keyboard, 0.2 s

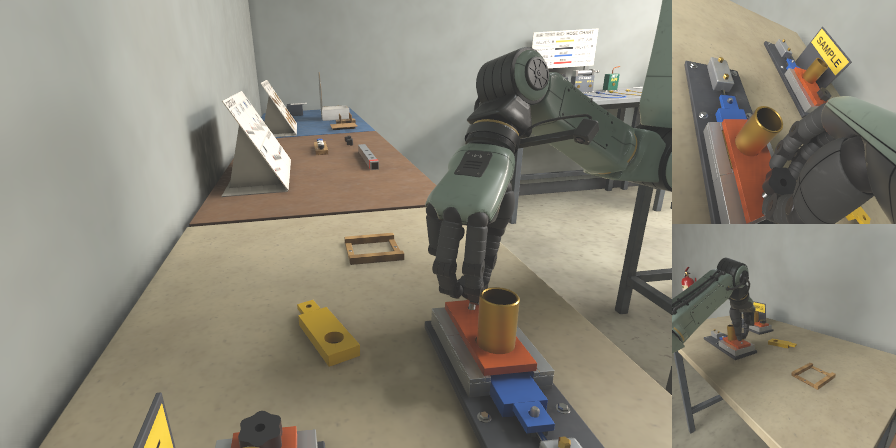R 155 265 478, -2 100 -4, -65 -4 -76, 27, tips 20 33 149, 32 78 150, 7 80 149, -13 52 67. Camera 351, -2 35 94, 100 6 0

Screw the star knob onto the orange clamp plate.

> f3 w1 q1 l1 x15
